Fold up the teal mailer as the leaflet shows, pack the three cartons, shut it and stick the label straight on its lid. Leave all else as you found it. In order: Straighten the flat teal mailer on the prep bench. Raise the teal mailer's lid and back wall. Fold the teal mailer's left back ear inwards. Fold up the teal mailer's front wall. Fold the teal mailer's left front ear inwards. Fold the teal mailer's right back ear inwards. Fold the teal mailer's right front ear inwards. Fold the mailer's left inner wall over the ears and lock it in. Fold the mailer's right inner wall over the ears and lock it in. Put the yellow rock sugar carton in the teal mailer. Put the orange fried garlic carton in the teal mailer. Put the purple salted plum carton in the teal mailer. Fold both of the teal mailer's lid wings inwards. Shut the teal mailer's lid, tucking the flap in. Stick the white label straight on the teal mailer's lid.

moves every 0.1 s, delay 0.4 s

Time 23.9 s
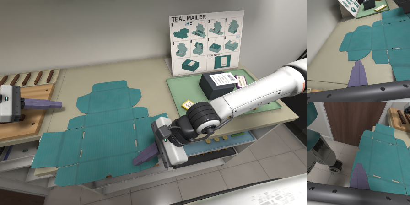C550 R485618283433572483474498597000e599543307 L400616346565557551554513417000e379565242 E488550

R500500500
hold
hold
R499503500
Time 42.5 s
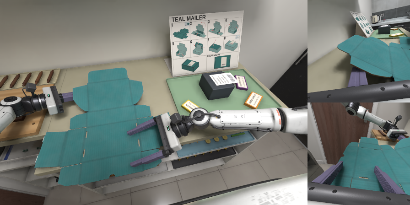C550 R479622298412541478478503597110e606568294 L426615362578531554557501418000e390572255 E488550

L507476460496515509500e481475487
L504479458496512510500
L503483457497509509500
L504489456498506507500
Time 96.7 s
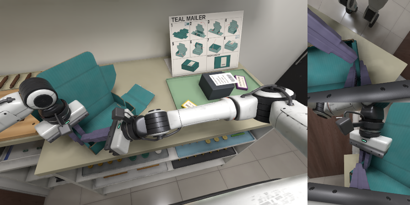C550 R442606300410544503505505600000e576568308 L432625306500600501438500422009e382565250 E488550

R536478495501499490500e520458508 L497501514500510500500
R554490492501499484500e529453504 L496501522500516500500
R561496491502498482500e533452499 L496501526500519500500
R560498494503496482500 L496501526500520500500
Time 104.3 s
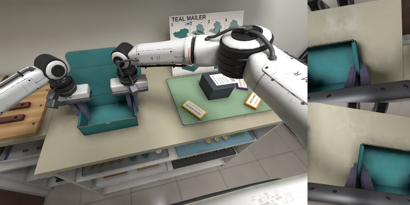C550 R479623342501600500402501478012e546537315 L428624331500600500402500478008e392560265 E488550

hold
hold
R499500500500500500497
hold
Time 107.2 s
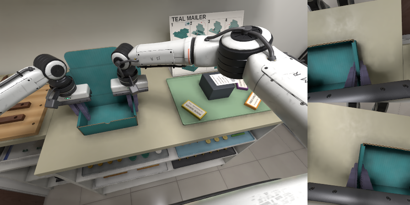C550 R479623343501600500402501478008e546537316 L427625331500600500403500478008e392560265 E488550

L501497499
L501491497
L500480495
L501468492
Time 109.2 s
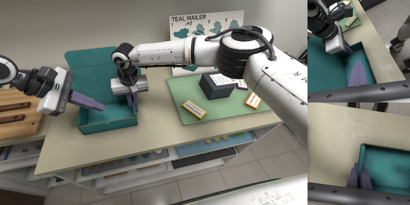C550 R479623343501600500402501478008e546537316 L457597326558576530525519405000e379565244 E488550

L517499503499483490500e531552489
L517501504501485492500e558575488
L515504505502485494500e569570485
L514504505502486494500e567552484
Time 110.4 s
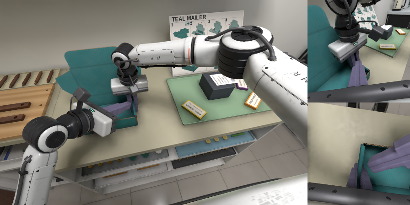C550 R479623343501600500402501478008e546537316 L479600332544550574587495451000e434611223 E488550

hold
L500502500
L500504500e505501496
L500508500e510501493
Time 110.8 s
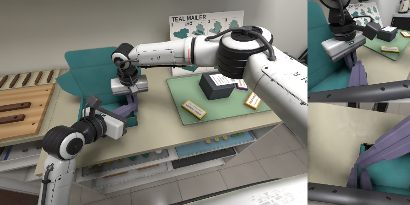C550 R479623343501600500402501478008e546537316 L481602332542549576589495455000e441612220 E488550

L500511499e510501491
L499514498e507501489
L499518497e502500489
L499524496
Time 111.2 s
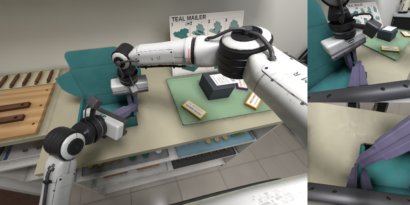C550 R479623343501600500402501478008e546537316 L481604332542549577589495455000e443612219 E488550

L499529496
L499533496
L500533496
L501534496
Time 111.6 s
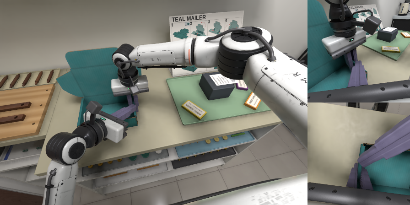C550 R479623343500600500402500478008e546537316 L481604332542544579589495455000e445612215 E488550

hold
hold
L502532497
R499499500
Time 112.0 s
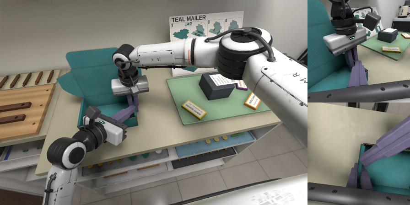C550 R479623343500600500402500478008e546537316 L480605332542542580589496455000e444612212 E488550

R499500500 L503534497
R499502500 L504535497
R499503500 L504537497
R499505500 L505538497
hold
R499505500 L505538497
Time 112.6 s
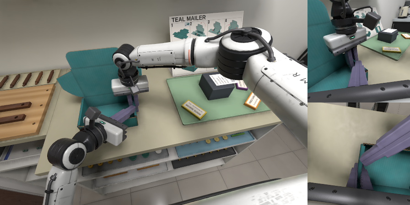C550 R479623343500600500402500478008e546537316 L480606333542541581589496456000e444612212 E488550

hold
R499504500
hold
hold
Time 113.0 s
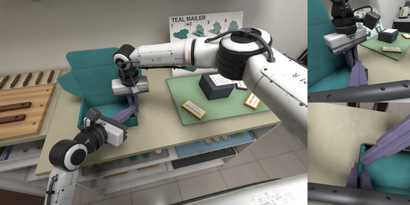C550 R479624344500600500402500478009e546538317 L480606333542541581590496456000e445612211 E488550

hold
hold
R500502502500500500500
hold
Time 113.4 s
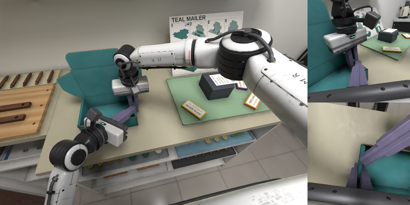C550 R479624344500600500402500478008e546538317 L480606333542541581590496456000e445612211 E488550

hold
hold
R500502502500500499517 L504532498
L503525498
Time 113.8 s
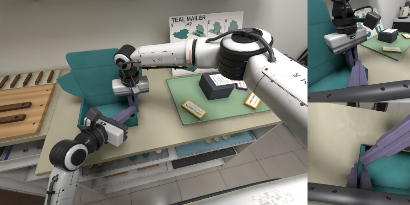C550 R479624344499600500402499478008e547538317 L480606333542541581590496456000e445612211 E488550

L501514499
L499501499492502503500
L496488498494504503500
R500497500 L489477497496507503500e493497528
R499481500 L473477496495516507500e485494543
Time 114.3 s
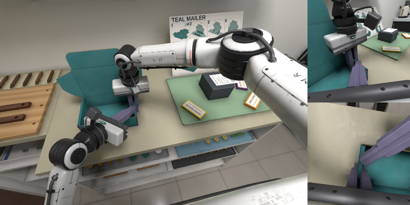C550 R479624343499600500402499478008e547538316 L480606332542543580589496456000e445612214 E488550

R499464499 L458484494493526512534e463487557
R499456500 L451488493496532516500e443478555
R501456501500501499540 L449489494501535518500e429470541
R511463500500509499540 L451490494508536518500e419461523
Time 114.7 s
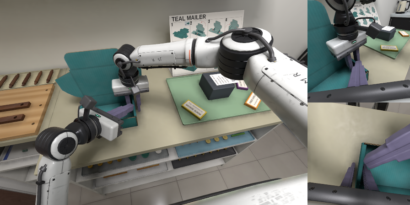C550 R479623343500600500402500478025e547536316 L477599331547551572585496448000e442611226 E488550

R523474498499519500540 L452491495512537518500e423456511
R536486497499531500540 L453493495514537517500e434452506
R546495497500540500540 L453493495514537517500e447451505
R548499496500543500533 L453493495515537518500e457449505
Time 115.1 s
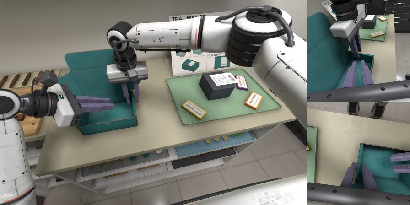C550 R479604343500600501402500480025e550525316 L456594328560566545550512414034e412598243 E488550

R546500497499544500500 L452494495515538518500e467451506
R543500499499544500500 L451494496515538518500e474452506
R541501500499544500500 L451494497515537518500e478453504
R538501501500544500500 L451494497515537518500e484459502
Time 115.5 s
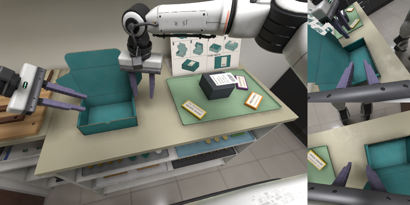C550 R496598342500600501405500530072e569520316 L435590325561576524491537407034e387576246 E488550

R536500502500544499500 L452494498514536517500e490468501
R534500503499544499500 L461495499511529514500e494478501
R534502503499544500500 L472497499508521511500
R534502503500544500500 L485498500505512507500
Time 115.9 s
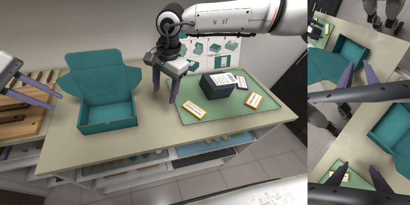C550 R515598342499600500444499583073e585518312 L413587323548587510434544439034e378556247 E488550

R534502503500543499500 L495499500e498495498
R532502503500542499500
R530502503500539500500 L500501501500500500500
R523502502500529500500
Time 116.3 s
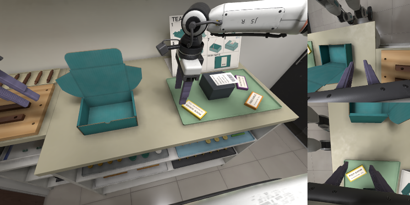C550 R530598343500600500508500600073e597518307 L398585322534594507409535477034e376550248 E488550

R514501501500518500500e508499494
R506500500500508500500e502497498 L500500500
hold
hold
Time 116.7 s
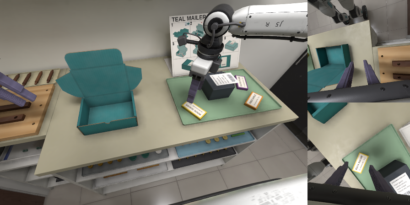C550 R544599345500600500564500577073e605519302 L397585323533594508409534478034e376549248 E488550

R500501500
hold
hold
L500500499
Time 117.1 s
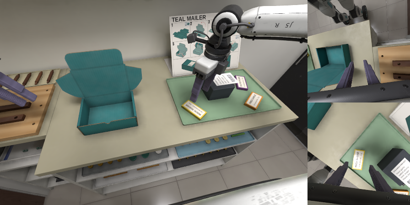C550 R546599345500600500572500570073e606518301 L397585323533594508409534478034e376549247 E488550

L501499498
hold
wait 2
R500506500
R500514500
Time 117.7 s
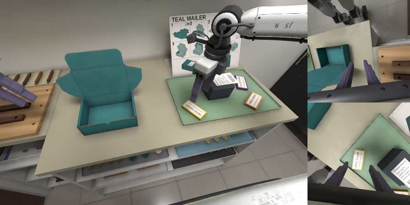C550 R546599345500600500572500570073e606519301 L397585322533594508409534478034e375549247 E488550

R499526499 L500500500
R499536499
R499540499
R499538500
R499529500
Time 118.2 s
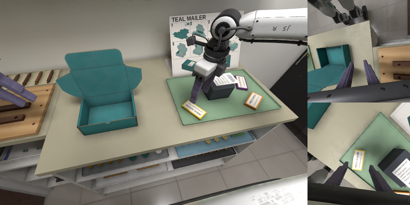C550 R546604345500600500572500570073e606521302 L397585322533594508409534478034e375549247 E488550

R500519500
R500509500
hold
hold
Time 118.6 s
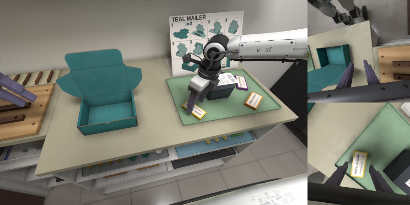C550 R546620344500600500572500570073e604528304 L397585322533594508409534478034e375549247 E488550

R500499500500500500475
hold
hold
hold
hold
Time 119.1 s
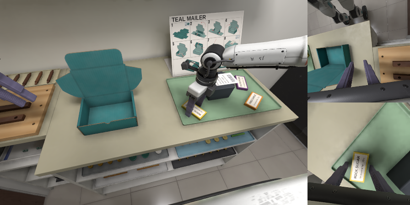C550 R546624344500600500572500570073e603529305 L397585322533594508409534478034e375549247 E488550

hold
hold
hold
R500492500e499494500
R500481500e501488498
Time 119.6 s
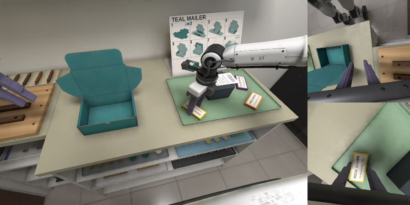C550 R546624344500600500572500570050e603529305 L397585322533594508409534478034e375549247 E488550

R500465500
R499453500
R492451499500498500500
R483458498499495499500
R462476497499488499500
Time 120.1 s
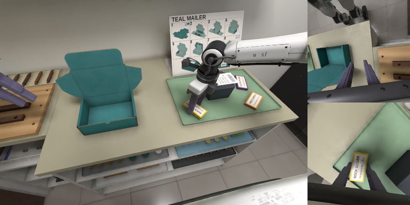C550 R546618344500600500572500570050e604524303 L397585322533594508409534478034e375549247 E488550

R442493496500481500500e457492522
R432501494500478500500e449495523
R431501494500478500500e444499521
R431500492500478500500e442502517
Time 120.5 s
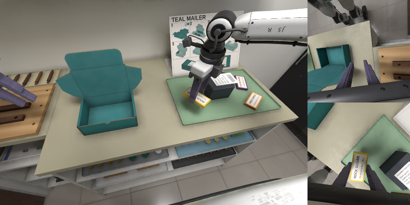C550 R540598344500600500567500574050e600518305 L397585322533594508409534478034e375549247 E488550

R431500491500478501500e441504512
R432501490500478501500e441506507
R433501490500478501500e440508502
R433502492501478501500e439509496
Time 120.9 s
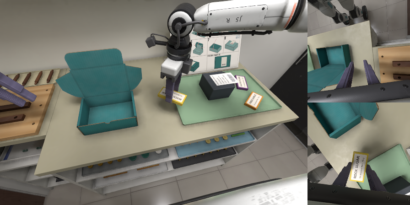C550 R511598341501600500540500592050e575517314 L397585322533594508408534478034e375549247 E488550

R436504495501478501500e439512491
R444510497501481501500
R455519499501484501500
R474533501501490501500
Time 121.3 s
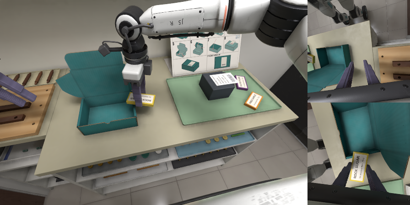C550 R481598336501600499507501600050e547520314 L397585322533594508408534478034e375549247 E488550

R491543502
R499543503
R500535502
R501523501
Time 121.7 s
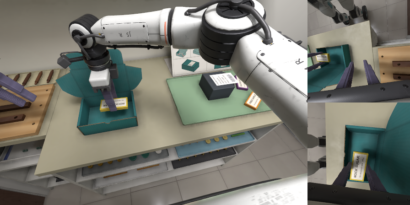C550 R458605334501600500479501598050e527529309 L397585322533594508408534478034e375549247 E488550

R501512501
R501505501500500500500
hold
hold
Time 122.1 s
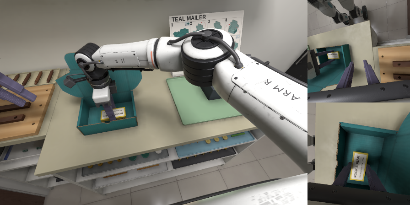C550 R457622334500600500478500598050e525537308 L397585322533594508409534478034e375549247 E488550

R500500501
hold
hold
hold
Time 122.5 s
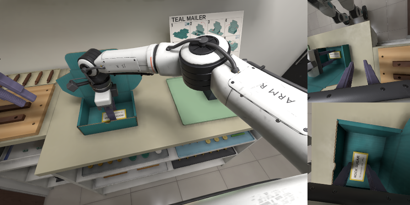C550 R457623334500600500478500598050e525538308 L397585322533594508409534478034e375549247 E488550

R500501499500500500514
hold
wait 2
R500499500
R501494501
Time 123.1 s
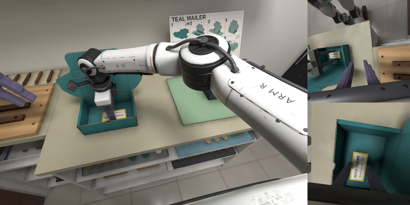C550 R457623334500600500478500598050e525538308 L397585322533594508409534478034e375549247 E488550

R501488501
R500473500
R501458500500500500510
R508454501500499500500
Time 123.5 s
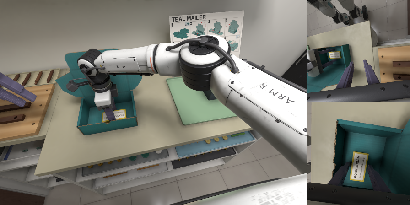C550 R457623334500600500478500598064e525537308 L397585322533594508409534478034e375549247 E488550

R517459501500498500500
R536472502500496500500
R555486503499493500500
R565495506499492500500
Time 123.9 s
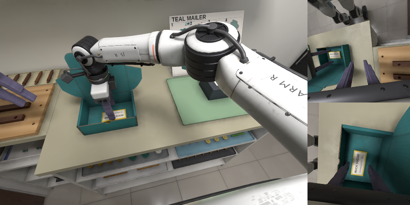C550 R458609335500600500478500598064e529528310 L397585322533594508409534478034e375549247 E488550

R567499509499492499500
R567500511499492499500
R567501512499493499500e557497496
R567501512500493499500e556497491
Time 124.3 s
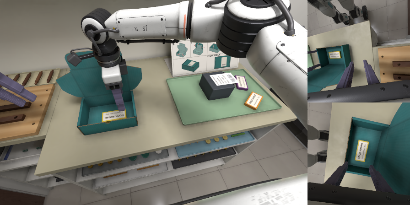C550 R476598336499600500470499596074e552521315 L397585322533594508409534478034e375549247 E488550

R566501510500493499500e554500487
R566501509499493499500e552503483
R566500510499493499500e548503480
R566500510500494499500
